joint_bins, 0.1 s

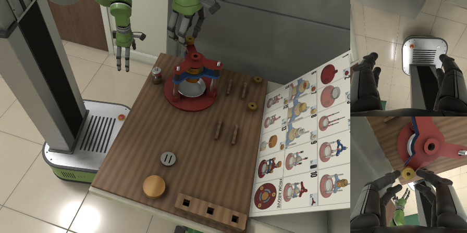R joints -17 -22 88 43 126 140 -97, 468 -78 1034, 0 0 -100, -51 -86 0, 32, tips 18 -24 147, 18 24 147, -18 23 147, -18 -23 146. L joints -16 -31 3 94 158 78 -96, 208 161 696, 0 0 -100, 0 -100 0, 126, tips 18 74 147, 18 -74 147, -18 -74 147, -18 74 147. Torso joints 826. Base. Camera 483 -732 1526, -2 58 -81, 99 11 6

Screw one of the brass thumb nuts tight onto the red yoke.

131 127 129 128 127 130 78 65 128 128 128 128 128 128 128 128 128 128 128 128 128 128 128 129 128 129 128 255 128 128 128 128 128 128 128 128 128 128 128 128 127 128 128 128
